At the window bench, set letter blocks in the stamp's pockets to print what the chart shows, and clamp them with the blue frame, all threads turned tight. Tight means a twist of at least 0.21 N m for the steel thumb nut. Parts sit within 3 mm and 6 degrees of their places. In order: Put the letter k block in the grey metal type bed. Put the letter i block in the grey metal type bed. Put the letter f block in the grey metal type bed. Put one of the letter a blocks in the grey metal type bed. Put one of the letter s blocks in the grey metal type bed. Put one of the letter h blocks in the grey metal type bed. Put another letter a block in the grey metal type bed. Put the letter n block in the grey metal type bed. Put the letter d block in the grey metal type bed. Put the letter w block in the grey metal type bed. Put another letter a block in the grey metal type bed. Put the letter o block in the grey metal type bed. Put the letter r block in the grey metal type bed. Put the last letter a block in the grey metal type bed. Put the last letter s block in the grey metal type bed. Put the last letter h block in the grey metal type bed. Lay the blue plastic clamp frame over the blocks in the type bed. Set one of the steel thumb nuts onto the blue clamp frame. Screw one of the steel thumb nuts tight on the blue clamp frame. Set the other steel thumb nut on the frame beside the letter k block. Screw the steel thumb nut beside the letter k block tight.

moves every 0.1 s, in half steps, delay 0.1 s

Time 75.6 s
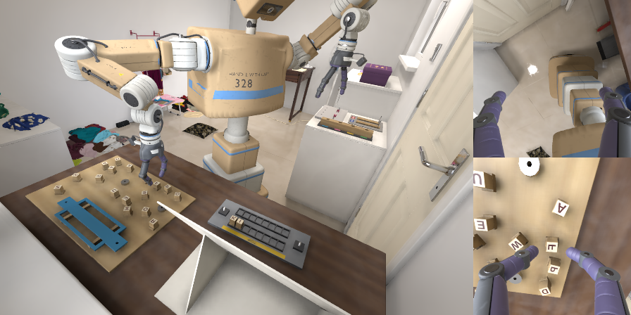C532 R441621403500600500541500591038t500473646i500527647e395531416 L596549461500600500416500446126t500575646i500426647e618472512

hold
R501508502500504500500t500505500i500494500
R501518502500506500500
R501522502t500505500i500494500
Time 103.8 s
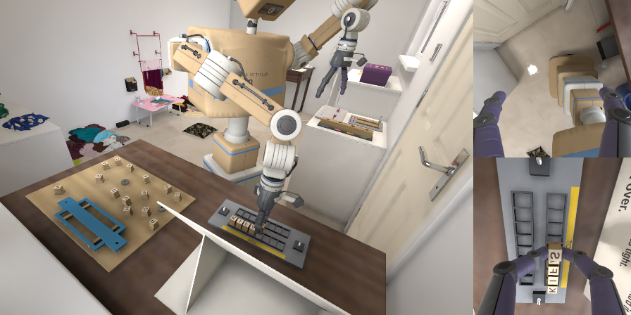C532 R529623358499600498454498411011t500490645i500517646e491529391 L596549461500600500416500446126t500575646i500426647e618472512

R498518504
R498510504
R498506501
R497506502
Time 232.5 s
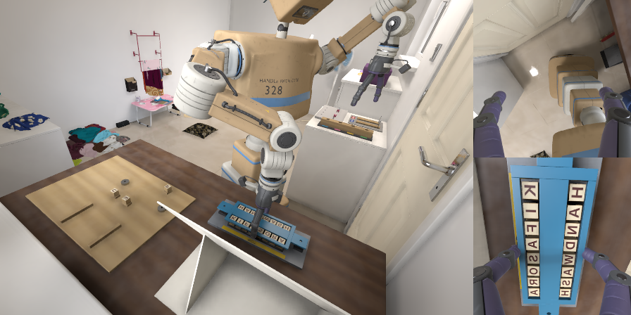C532 R530625365500600500547500588083t500449646i500548646e483531367 L622549446500600500416500446126t500575646i500426647e644472497

R499502503
hold
hold
hold
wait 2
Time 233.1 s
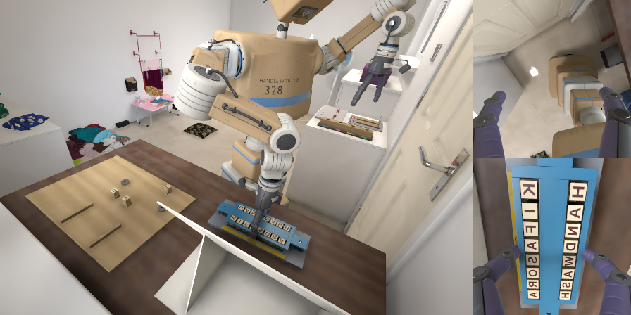C532 R530626364500600500547500588083t500449646i500548646e483532367 L622549446500600500416500446126t500575646i500426647e644472497

R498496501
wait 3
R499502503
R499506503
R498508501
R498506501
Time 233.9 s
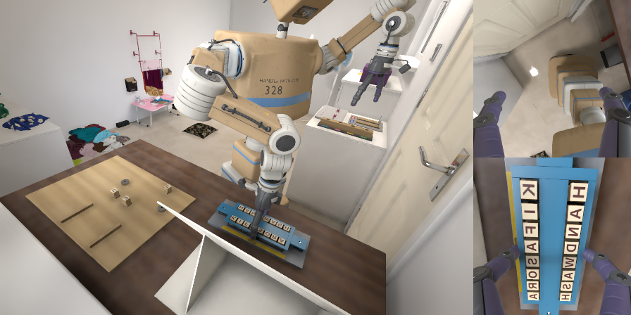C532 R530627365500600500547500588083t500449646i500548646e483533367 L622549446500600500416500446126t500575646i500426647e644472497

R499504503
R499502503
hold
hold
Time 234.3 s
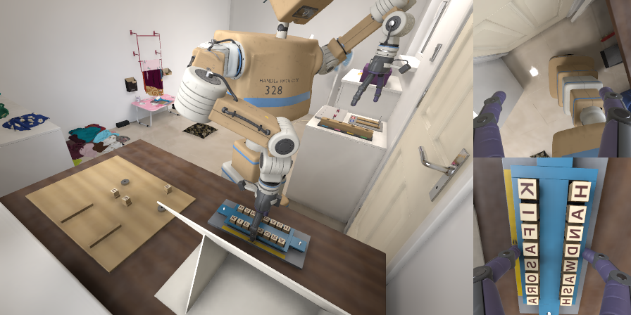C532 R530629365500600500547500588083t500449646i500548646e483533367 L622549446500600500416500446126t500575646i500426647e644472497

R499498503
hold
Rt500528497i500458492
Rt500510500i500485500
Rt500499500i500501500
Rt500497500i500503500
R498496501t500495500i500504500
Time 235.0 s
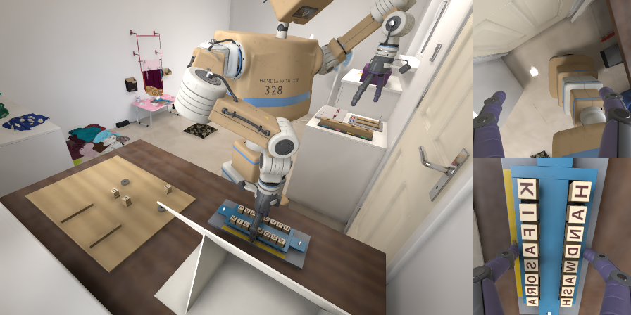C532 R530629365500600500547500588088t500446646i500551647e483533367 L622549446500600500416500446126t500575646i500426647e644472497

Rt500490500i500511500
R498492501t500492500
R498480501t500497500i500506500
R498466501
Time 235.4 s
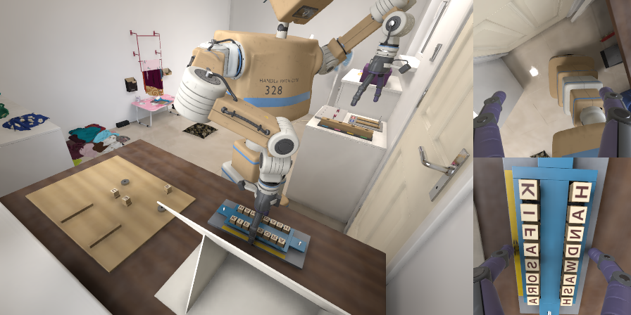C532 R530628364500600500547500588106t500438646i500560647e483533367 L622549446500600500416500446126t500575646i500426647e644472497

R500458500
R501460502
R498472501
hold
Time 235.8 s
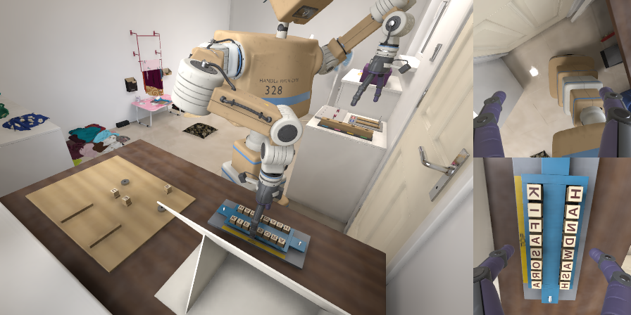C532 R530620364500600500547500588106t500439646i500561647e481529367 L622549446500600500416500446126t500575646i500426647e644472497

hold
hold
R491498504500494500500t500512500i500489500
R478498507500488500500
R462498509500478500500t500510500i500489500
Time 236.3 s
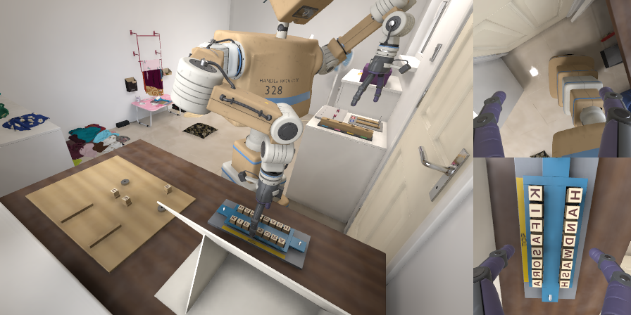C532 R528620364500600500544500590093t500445646i500555647e480529367 L623549446500600500416500446126t500575646i500426647e644472497

R445496511500470500500t500505500i500489500
R430496514500460500500t500503500i500489500
R416498516500452500500t500504500i500489500e422488514
R408498517500446500500t500507500i500488500
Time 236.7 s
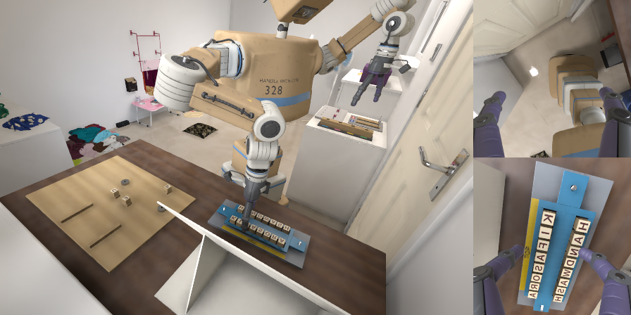C532 R516620367500600500522500598073t500453646i500542647e466527369 L622549446500600500416500446126t500575646i500426647e645472497

R401498519500442500500t500508500i500488500
R399498518500442500500t500509500i500494500
R397498519501440502500t500511500i500494500
R397496519501440502500t500505500i500498499
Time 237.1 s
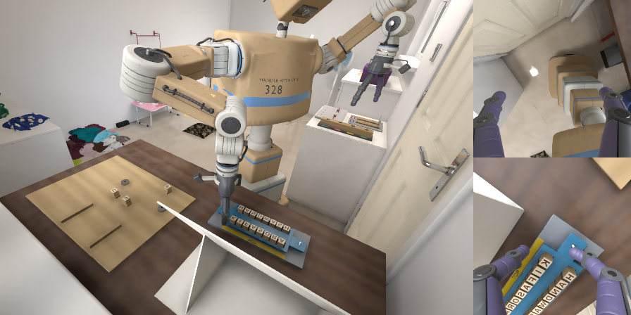C532 R499620370501600500486500599053t500461646i500531647e451527374 L622549446500600500416500446126t500575646i500426647e645471497

R400496520500440500500t500507498i500485496
R397498519500440500500t500505500i500498500
R401498519498440501500t500509499i500490498
R405498516498444501500t500517496i500480493
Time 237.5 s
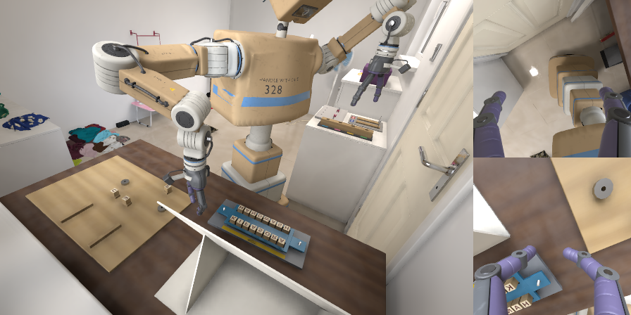C532 R475620374501600501442500581035t500472646i500523646e427529393 L622549446500600500416500446126t500575646i500426647e645471497

R412500516498448501500t500499500i500505501
R424504516501454502500t500494502
R439506513501462502500
R455506509498472501500t500497501
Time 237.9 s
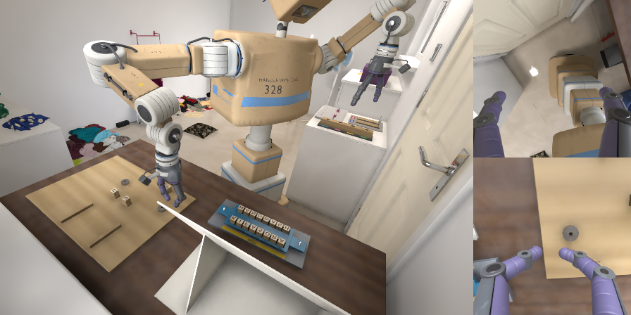C532 R457621377501600501417500556033t500474646i500524646e418531407 L622549446500600500416500446126t500575646i500426647e645471497

R468506507498482501500
R486502505
hold
hold
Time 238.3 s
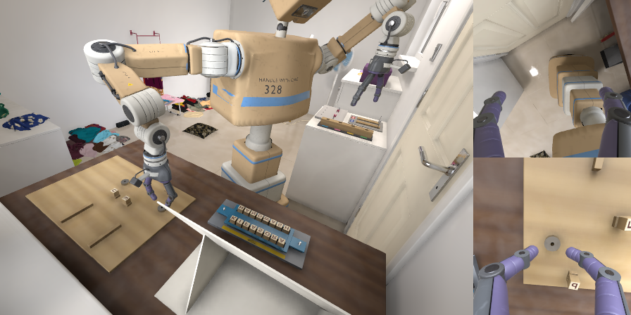C532 R452623378500600500412500547038t500472646i500527646e417531410 L622549446500600500416500446126t500575646i500426647e645471497

hold
R499498503500498500500
R501498502
hold
hold
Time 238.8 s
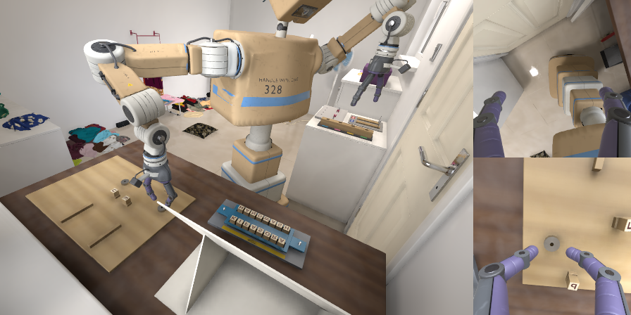C532 R452623378500600500411500546038t500472646i500527646e417531410 L622549446500600500416500446126t500575646i500426647e645471497

R502496503
hold
R501498502500498500500
R499508503500480500500
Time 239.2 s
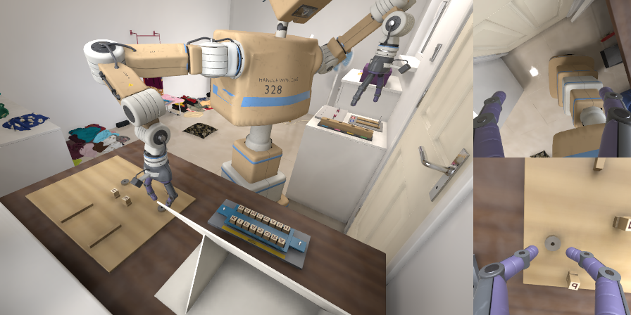C532 R452623378500600500411500546038t500472646i500527646e417531409 L622549446500600500416500446126t500575646i500426647e645471497

R499520503500464500500
R499526503498472501500
R499528503
R499520503499498498500
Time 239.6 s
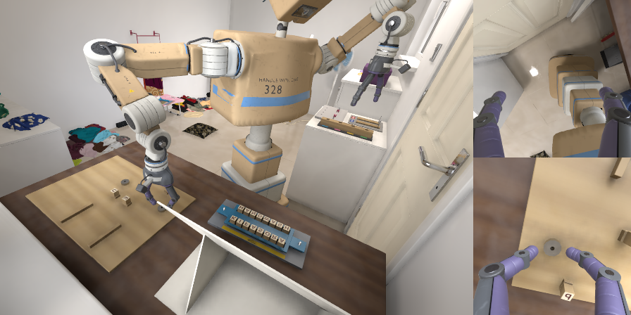C532 R452628378499600500405499530038t500472646i500527646e417531408 L622549446500600500416500446126t500575646i500426647e645471497

R502510503
hold
hold
hold
Rt500505500i500495500
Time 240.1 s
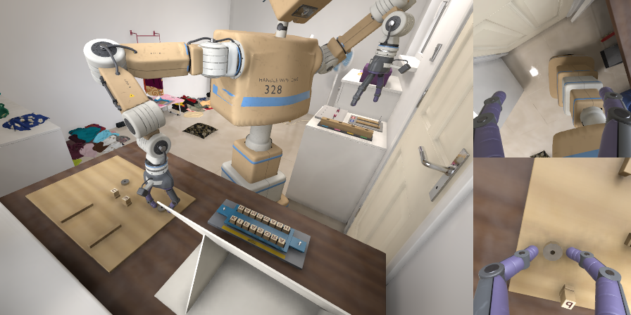C532 R452630378500600500404500530038t500473646i500527646e418531407 L622549446500600500416500446126t500575646i500426647e645471497

hold
R501498502t500505500
Rt500505500i500495500
Rt500505500i500495500
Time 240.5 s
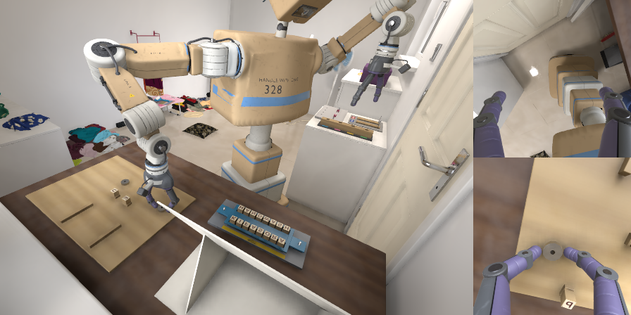C532 R452630378500600500404500530029t500477646i500523646e418531407 L622549446500600500416500446126t500575646i500426647e645471497

Rt500505500
Rt500506500i500500501
Rt500512495i500484494
Rt500523489i500467484
Rt500530483i500455472
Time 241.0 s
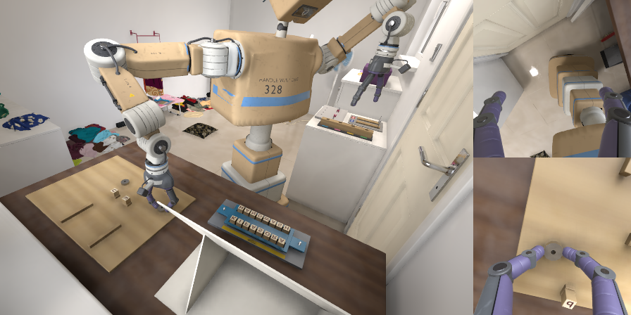C532 R452630378500600500404500530023t500482646i500521647e418531407 L622549446500600500416500446126t500575646i500426647e645471497

R501496502t500528484i500456473
R501486502t500528484i500456473
R501472502
R508454502500498500500t500528485
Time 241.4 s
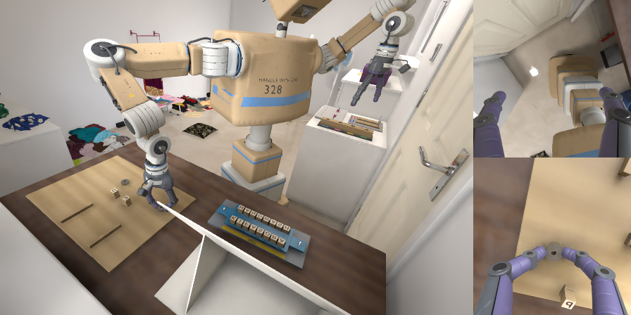C532 R452629378500600500405500530020t500484645i500520646e417530408 L622549446500600500416500446126t500575646i500426647e645471497

R521446498500492500500
R547458490500484500500
R572476482501474502500
R601488475501464502500
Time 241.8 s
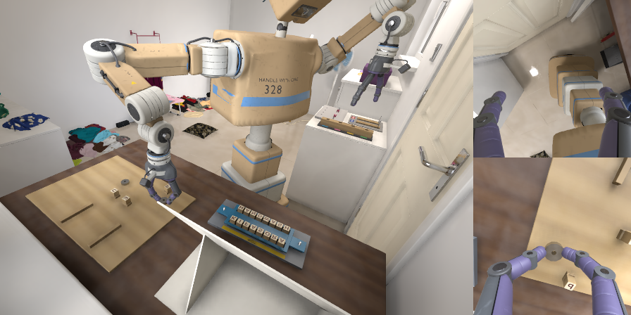C532 R459620376501600500402501522020t500484645i500520646e421530402 L622549446500600500416500446126t500575646i500426647e645471497

R621494471500456500500
R631498469500452500500
R634496469500452500500e617488401
R631496472499452498500
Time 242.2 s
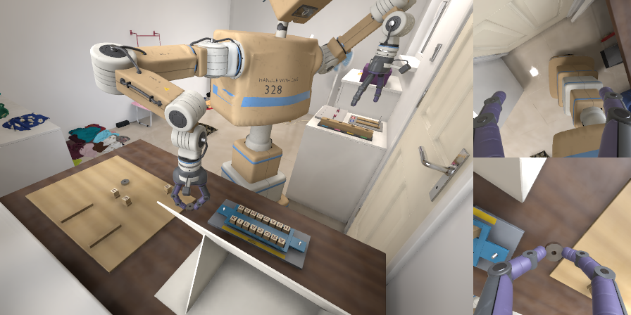C532 R480620370500600500400500495020t500484645i500520646e435529385 L622549445500600500416500446126t500575646i500426647e645471497

R630494470499452498500
R632496470499452498500
R633496468499452498500
R631496469499452498500
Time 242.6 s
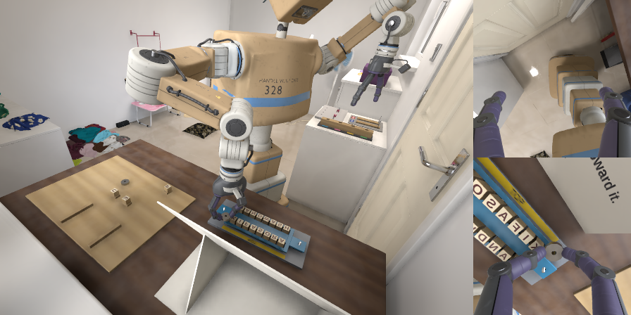C532 R510620362499600501409500458020t500484645i500520646e467527369 L622549446500600500416500446126t500575646i500426647e644472497

R633496468499452498500
R633496468499452498500
R630498470499452498500
R617500473497456499500
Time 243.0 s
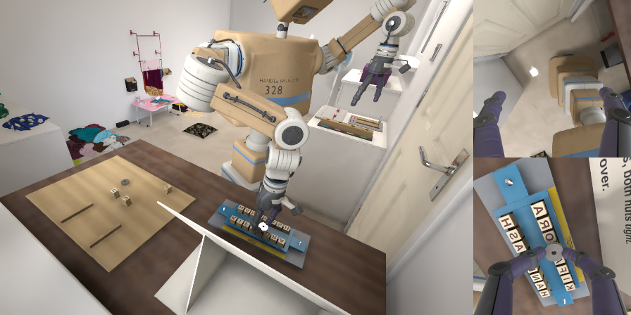C532 R538620355500600501429501429020t500484645i500520646e495527368 L622549446500600500416500446126t500575646i500426647e644472497

R598500477497464499500
R570504482496474498500
R541506489498484497500
R515504494
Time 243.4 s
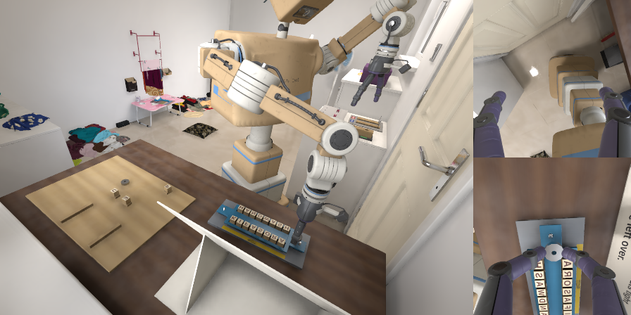C532 R556621350500600501448500415020t500484645i500520646e514529374 L623549446500600500416500446126t500575646i500426647e644472497

R503498498
R497496499497500499500
hold
hold
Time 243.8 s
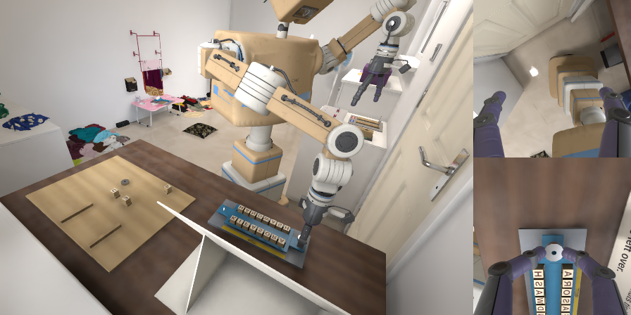C532 R558621350500600500449500414020t500484645i500520646e515529374 L623549446500600500416500446126t500575646i500426647e644472497

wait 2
R497498502
R495498503
R493498505
R495498503
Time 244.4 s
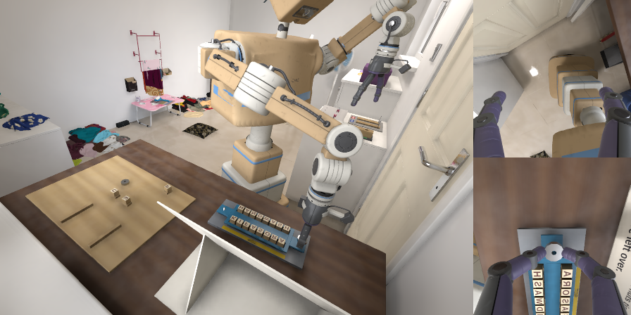C532 R557622350500600500449500414020t500484645i500520646e514529374 L623549446500600500416500446126t500575646i500426647e644472497

hold
hold
R499502506
R498506508498500501500
R497508507
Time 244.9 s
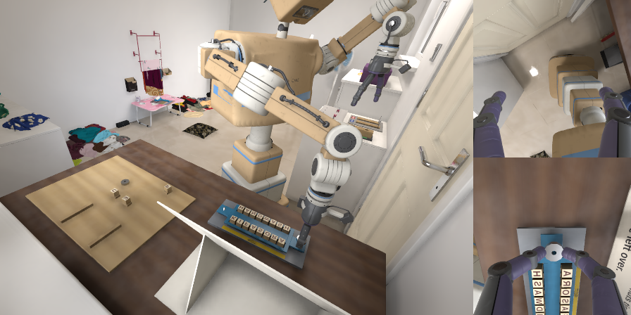C532 R557622350500600500449500414020t500484645i500520646e514529374 L623549446500600500416500446126t500575646i500426647e644472497

R498504504t500527485i500455472
R498502501
R498502501
R497502502
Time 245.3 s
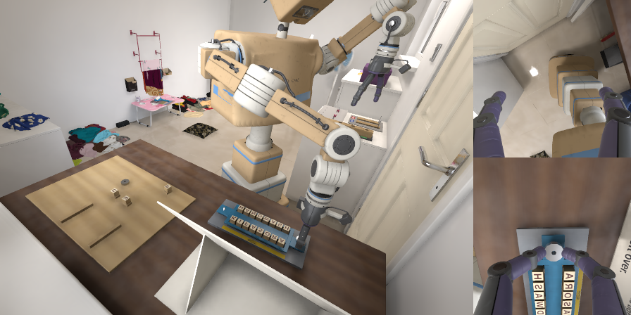C532 R558624350500600499449499414020t500484645i500520646e515530374 L623549446500600500416500446126t500575646i500426647e644472497

R498502504
hold
hold
hold
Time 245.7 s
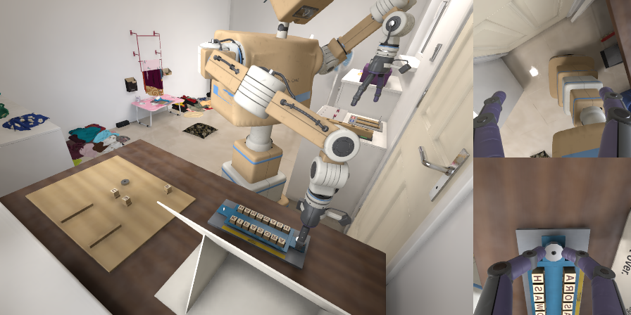C532 R558625350500600499449499414020t500484645i500520646e515531374 L623549446500600500416500446126t500575646i500426647e644472497

R497498502
R497500502
R497502502
R498502501500504500500
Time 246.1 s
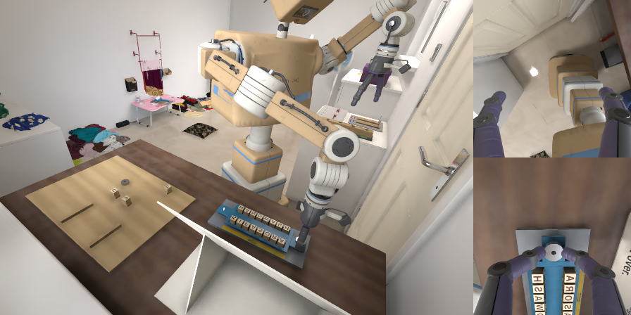C532 R558625350500600499449499414020t500483645i500520646e515531374 L623549446500600500416500446126t500575646i500426647e644472497

R498500501500524500500
R498500501500550500500
R498500501500582500500
R498500501500608500500
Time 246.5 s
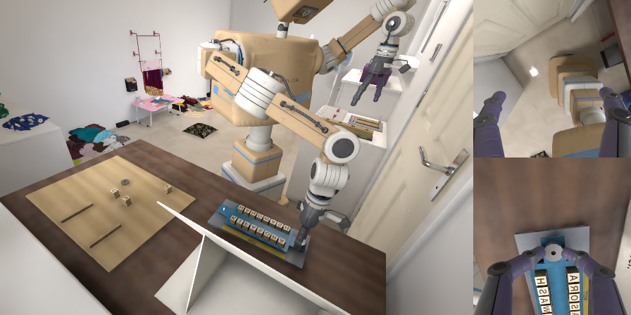C532 R558625350499600499431499428020t500483645i500520646e515533375 L623549446500600500416500446126t500575646i500426647e644472497

R498500501500622500500e514512507
R497500499500624500500
R497500499498620501500e513502508
R497500499498620501500
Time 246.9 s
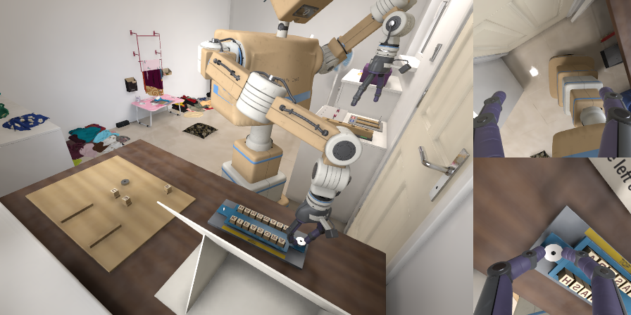C532 R558625350499600500400499504020t500483645i500520646e517535376 L623549446500600500416500446126t500575646i500426647e645471497

R497498499500622500500e506504505
R497500499500622500500e505504507
R494500499500624500500
R494498499500624500500e504502502
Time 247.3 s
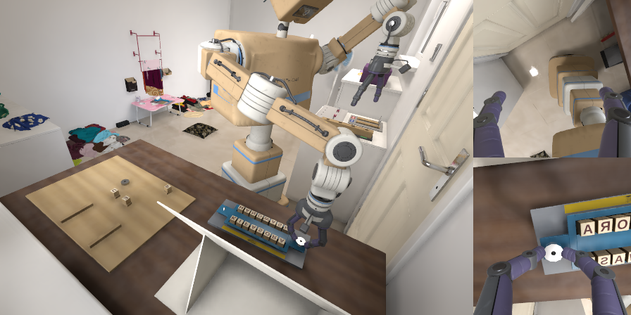C532 R558625350499600501438499578020t500484645i500520646e517535376 L623549446500600500416500446126t500575646i500426647e644472497

R494500499500620500500
R496500501498624501500e499498503
R494500502500624500500
R494498502500624500500e496500498
